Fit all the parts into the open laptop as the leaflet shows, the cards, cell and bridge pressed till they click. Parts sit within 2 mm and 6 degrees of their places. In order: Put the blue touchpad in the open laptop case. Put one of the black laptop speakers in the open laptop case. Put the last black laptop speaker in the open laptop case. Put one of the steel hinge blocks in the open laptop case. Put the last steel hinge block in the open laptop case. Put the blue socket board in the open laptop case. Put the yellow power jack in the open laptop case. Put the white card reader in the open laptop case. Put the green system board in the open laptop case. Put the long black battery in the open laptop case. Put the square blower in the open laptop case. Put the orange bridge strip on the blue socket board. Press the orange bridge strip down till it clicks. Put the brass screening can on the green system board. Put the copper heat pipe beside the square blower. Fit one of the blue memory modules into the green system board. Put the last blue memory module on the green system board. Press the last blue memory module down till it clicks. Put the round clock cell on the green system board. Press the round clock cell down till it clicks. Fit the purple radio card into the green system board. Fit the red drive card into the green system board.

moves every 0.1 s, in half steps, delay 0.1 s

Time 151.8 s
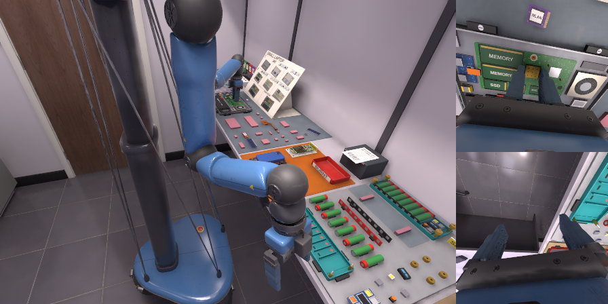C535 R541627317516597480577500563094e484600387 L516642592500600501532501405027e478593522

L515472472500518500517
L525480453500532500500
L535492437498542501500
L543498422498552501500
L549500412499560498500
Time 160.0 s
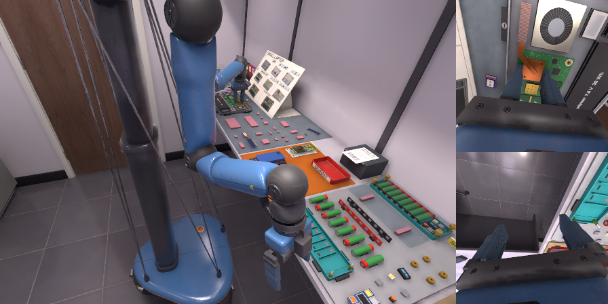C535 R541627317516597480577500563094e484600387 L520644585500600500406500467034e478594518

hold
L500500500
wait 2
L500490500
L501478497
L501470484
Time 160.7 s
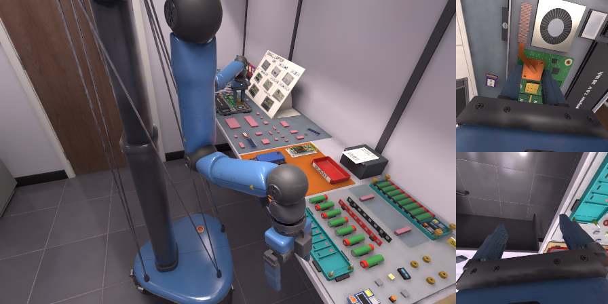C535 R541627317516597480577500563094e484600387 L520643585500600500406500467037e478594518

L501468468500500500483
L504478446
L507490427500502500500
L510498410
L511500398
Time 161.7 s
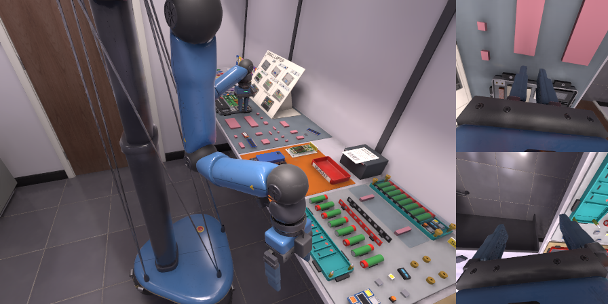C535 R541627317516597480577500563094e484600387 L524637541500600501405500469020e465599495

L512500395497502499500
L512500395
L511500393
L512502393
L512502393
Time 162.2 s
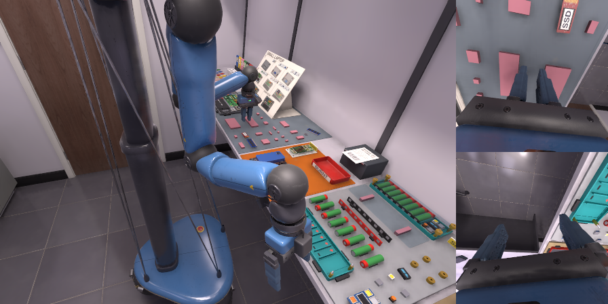C535 R541627317516597480577500563094e484600387 L527637512500600501405500469020e454599490

L512500393
L513500394497502499500
L512500400
L512500409
L510502427
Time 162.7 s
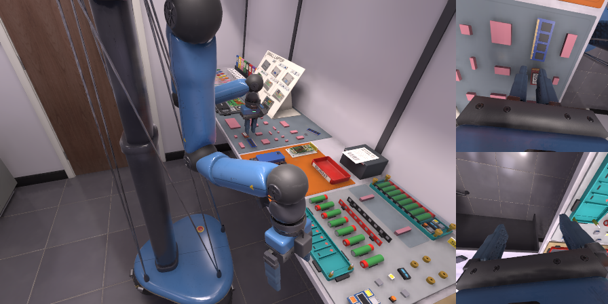C535 R541627317516597480577500563094e484600387 L531637481500600501404500470020e454599493

L507506447
L504508469
L503510487
L501508497
hold
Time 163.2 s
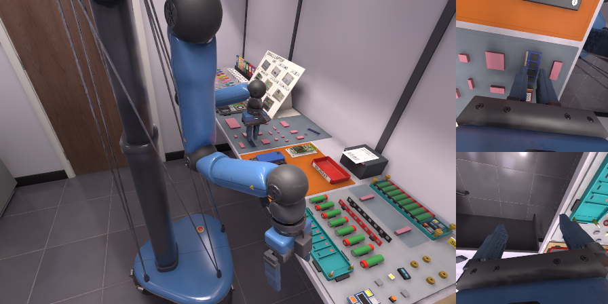C535 R541627317516597480577500563094e484600387 L532639474500600500405500470020e456599493

hold
L500502500
L502506499
L500512500
L500516500
L498512501
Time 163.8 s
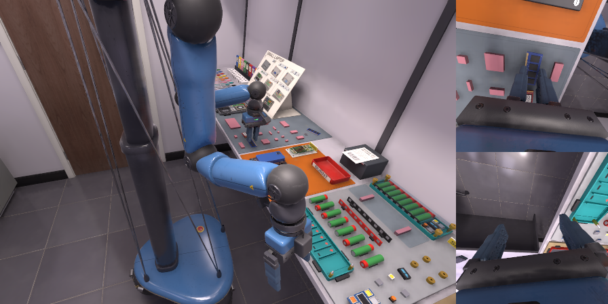C535 R541627317516597480577500563094e484600387 L532641473500600500405500470020e456599493

L500506500
L500504500
L500504500
L500504500
L500504500
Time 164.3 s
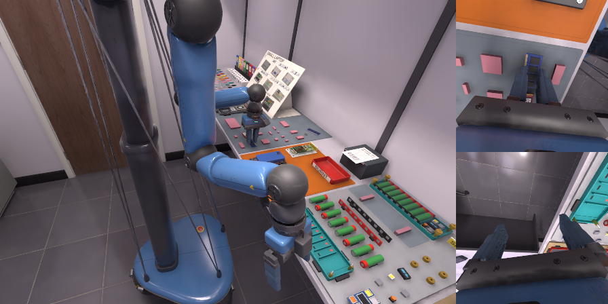C535 R541627317516597480577500563094e484600387 L532643474500600500405500470020e455599493

hold
hold
L500498500500500500493
hold
hold
L500500500
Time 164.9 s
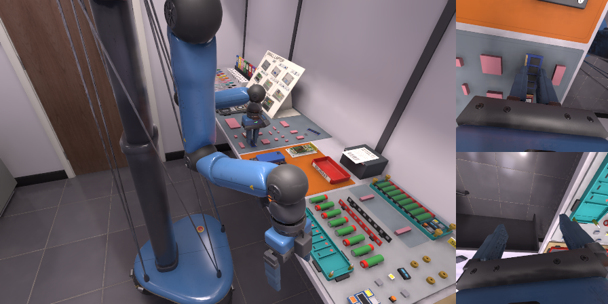C535 R541627317516597480577500563094e484600387 L532643474500600500405500470019e455599493

hold
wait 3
L500502500500500500507
hold
hold
hold
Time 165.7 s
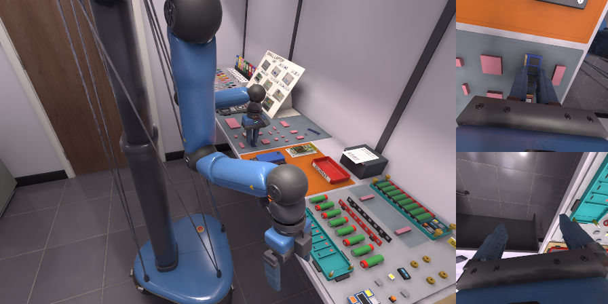C535 R541627317516597480577500563094e484600387 L532643473500600500405500470020e456599493

hold
hold
L500490500
L500482500
L500480500
L500482500
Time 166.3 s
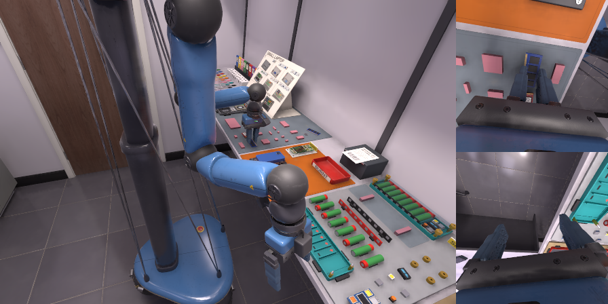C535 R541627317516597480577500563094e484600386 L532642473500600500405500470020e456599493

hold
L500496500
hold
hold
hold
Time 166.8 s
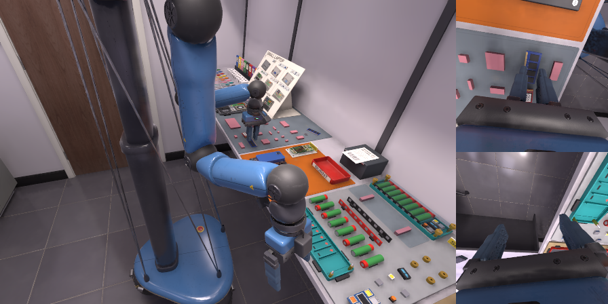C535 R541627317516597480577500563094e484600387 L532639473500600500405500470020e456599493

L500504500
L500508500
L500512500
L500514500
L500512500
L500508500
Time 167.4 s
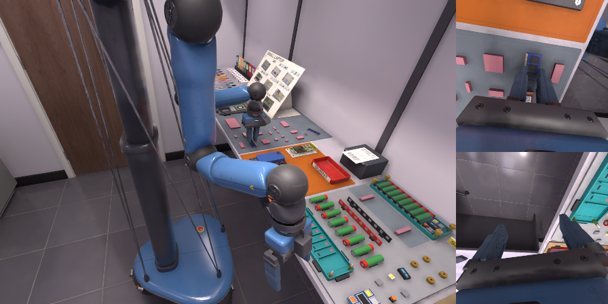C535 R541627317516597480577500563094e484600387 L532642473500600500405500470020e456599493

L500504500
L500504500
L500504500
hold
hold
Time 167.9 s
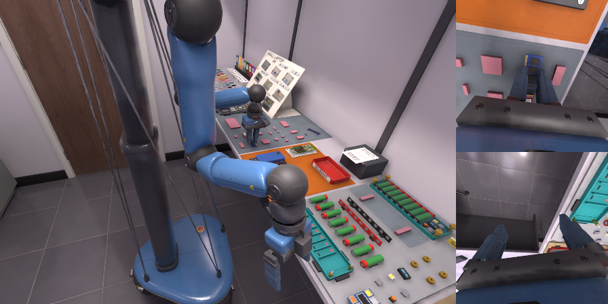C535 R541627317516597480577500563094e484600387 L532643473500600500405500470020e456599493

L500500500500500500493
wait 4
L500500500500500500497
hold
hold
L498490501
L499480503
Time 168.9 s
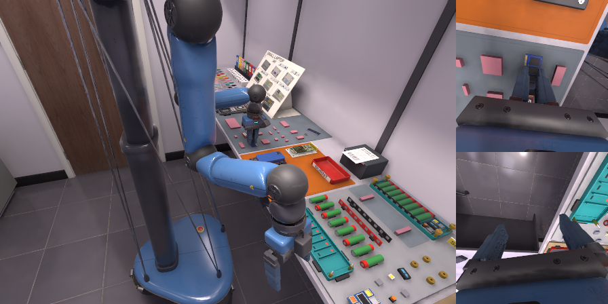C535 R541627317516597480577500563094e484600387 L532643473500600500405500470015e456599493

L498472514
L498470530
L492480551
L489492571
L489498589
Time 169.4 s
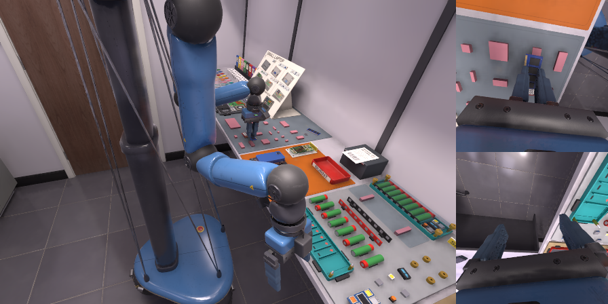C535 R541627317516597480577500563094e484600386 L531637480500600500405500470015e455599493

L488500600
L488500605503498501500
L488500605
L487500606
L488500607
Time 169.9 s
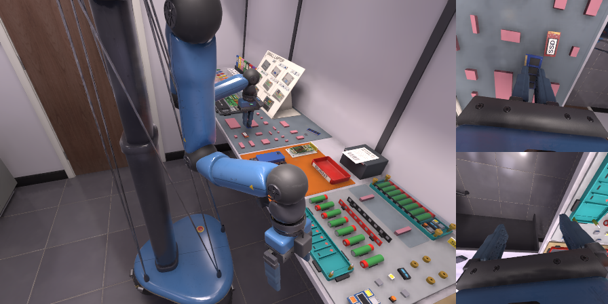C535 R541627317516597480577500563094e484600386 L528637507500600500405500469015e453599490

L488500607
L488500607
L488500607
L488500605
L488500605503498501500
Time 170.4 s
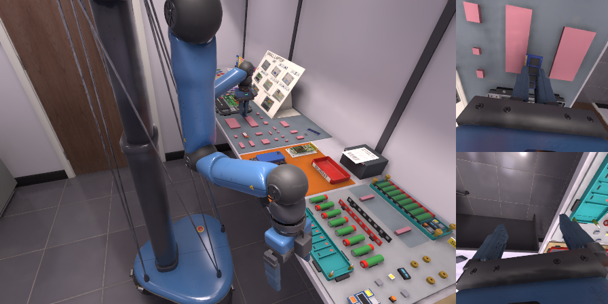C535 R541627317516597480577500563094e484600386 L524637536500600499405500469015e461600492

L488500607
L488500607
L489498607
L489498607
L488500607500498500500
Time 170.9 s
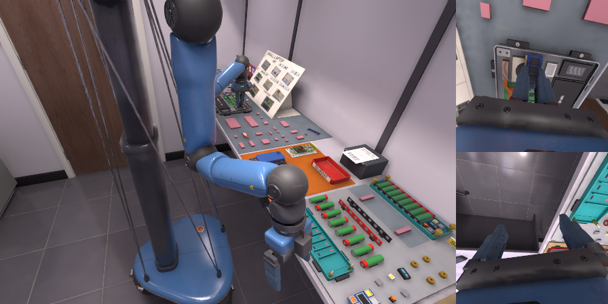C535 R541627317516597480577500563094e484600386 L520637568500600500405500469015e473597509

L487500606
L488498605
L490498599
L489500589
L491506570
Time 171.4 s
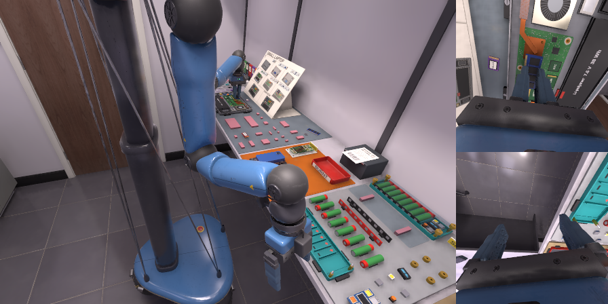C535 R541627317516597480577500563094e484600386 L516637597500600499405500468015e480590529

L494514550
L498516526
L498512510
hold
hold
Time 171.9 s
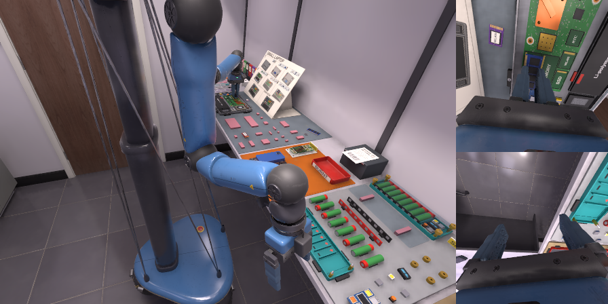C535 R541627317516597480577500563094e484600386 L515641606500600500405500468015e481587534

L502500499
hold
hold
L500502500
L500504500
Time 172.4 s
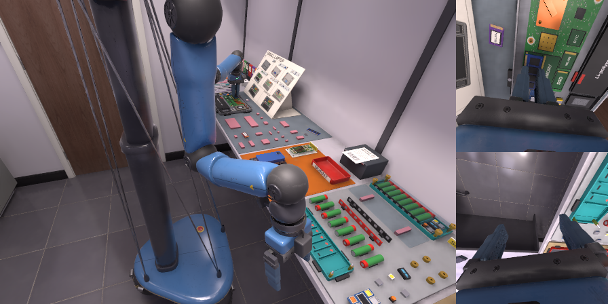C535 R541627317516597480577500563094e484600387 L515641606500600500405500468015e481587534

L500506500
L500508500
L500506500
L500504500
hold
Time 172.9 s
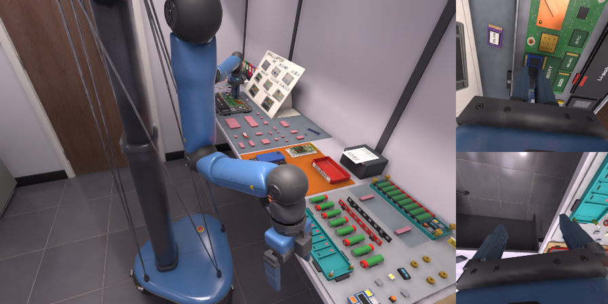C535 R541627317516597480577500563094e484600387 L515643606500600500405500468015e481587534

L500502500
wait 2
L500502500
L500506500
L499510498
L499516498
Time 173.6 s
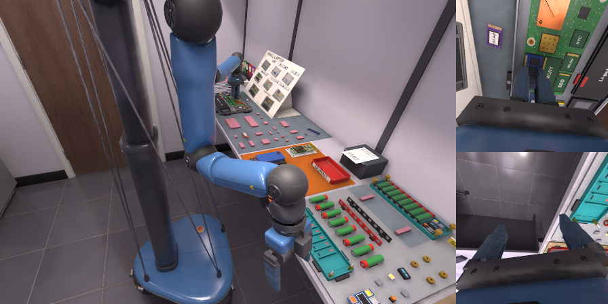C535 R541627317516597480577500563094e484600387 L515643606500600500405500468015e481587534

L499524498
L499528498
L499532498
L499534498
hold
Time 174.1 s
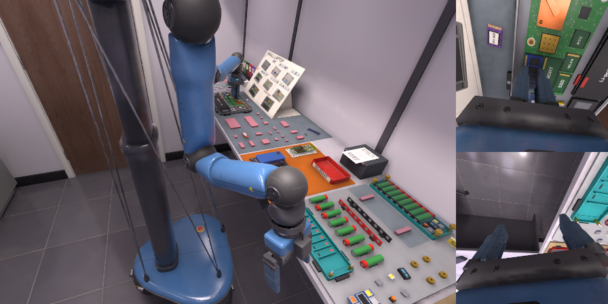C535 R540628316516597481577500563094e484599387 L515643606500600501405501468016e481586534

hold
L499530498
L499524498
L499514498
L499506498
L499500498
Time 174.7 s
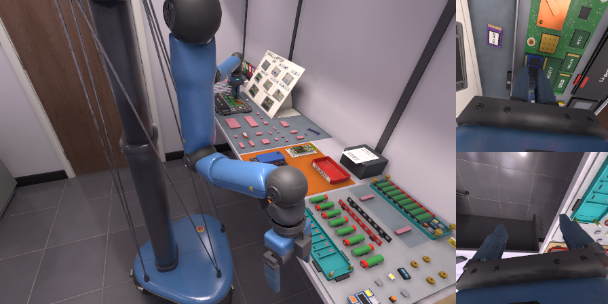C535 R540627317516597480577500563094e484600387 L515643606500600500405500468016e481587534

L499498498
L500496500
hold
hold
hold
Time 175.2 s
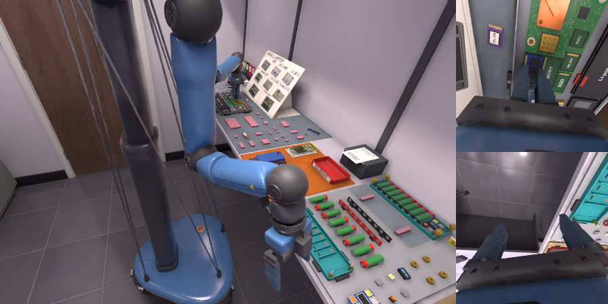C535 R541627317516597480577500563094e484600386 L515643606500600500405500468016e481587534

hold
L500502500500498500500
hold
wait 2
L499502498
L499502498500502500500
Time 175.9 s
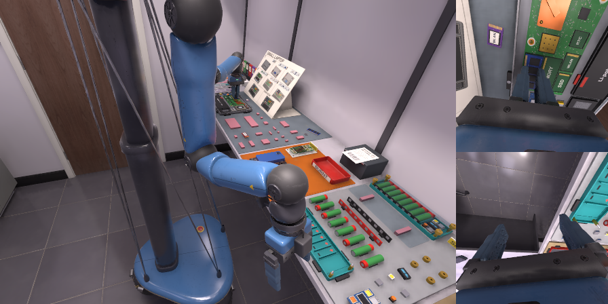C535 R541627317516597480577500563094e484600386 L515643606500600500406500467016e481587534

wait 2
L502502499
hold
L499508498
L499514498
L499522498
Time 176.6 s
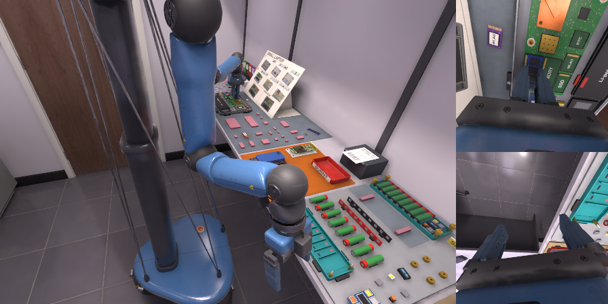C535 R541627317516597480577500563094e484600387 L515643606500600500405500468016e481587534

L499528498
L499532498
L499534498
L499536498
hold
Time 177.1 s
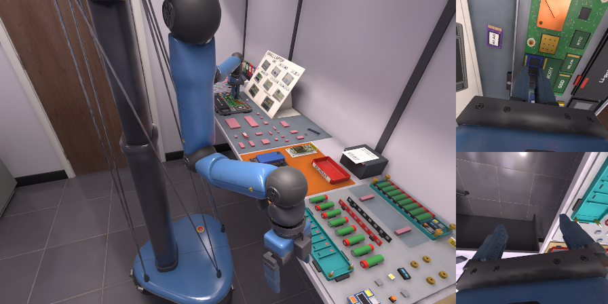C535 R540628316516597481577500563094e484599387 L515644606501600501405501468016e481586534

L499534498
hold
L499532498
L499526498
L499518498
L499510498
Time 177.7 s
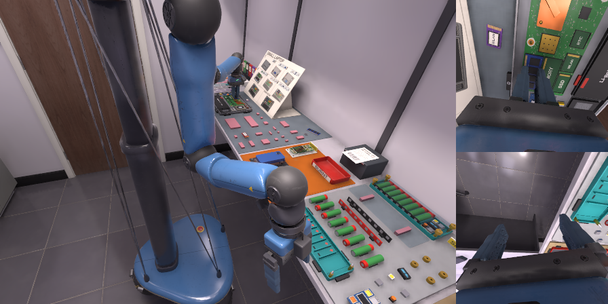C535 R540627317516597480577500563094e484600387 L515644606500600501405501468016e481587534

L499504498498500501510
L499502498500500500503
hold
hold
hold
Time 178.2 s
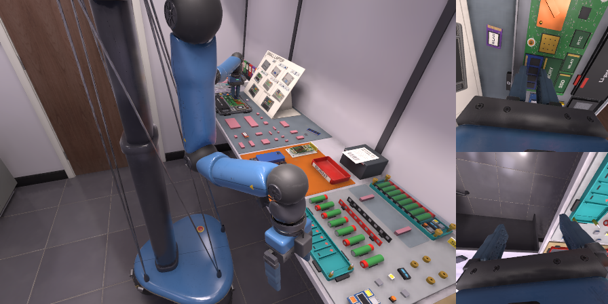C535 R541627317516597480577500563094e484600386 L515644606500600501405501468025e481587534

L500502500
hold
hold
L500492500
L502482499
L507472487
